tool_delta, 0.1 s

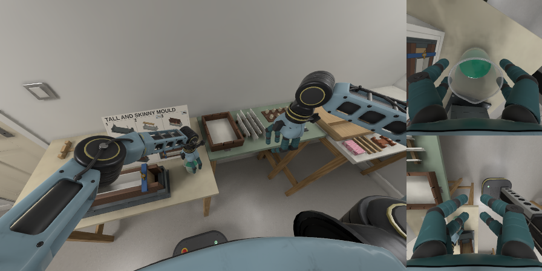R 262 398 287, 0 100 0, 22 0 -97, 20, tips 19 -18 131, 19 18 131, -19 18 131, -19 -18 131. L -64 652 352, 0 100 0, 62 0 -79, 85, tips 19 51 131, 19 -51 131, -19 -51 131, -19 51 131. Base. Head -13 50. Camera 1574, 0 77 64, 100 0 0

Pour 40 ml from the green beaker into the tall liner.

R500500500500500500501t500500500i500500500m500501500r500500500 L499499500500500500501t500500500i500500501m500500500r500500500 B500500500 E500500
